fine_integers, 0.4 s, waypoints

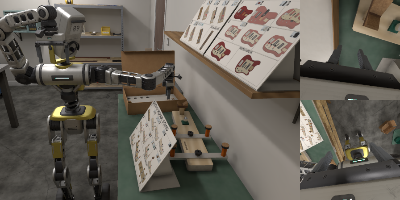R 278 22 512, 0 0 -100, 0 -100 0, 110. L -49 663 170, 0 1 -100, 100 -2 0, 47. Base. Camera 1320 334 783, -90 13 -42, 13 99 4
27836,2172,51207,31415,-17,2,11000,-4924,66299,16989,-22426,-21901,-167,4721,0,0,0

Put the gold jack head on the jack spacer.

27837,2159,51200,31422,-17,-1,11000,-7986,59935,13961,-22133,-22278,-34,4721,-25,-1,-1
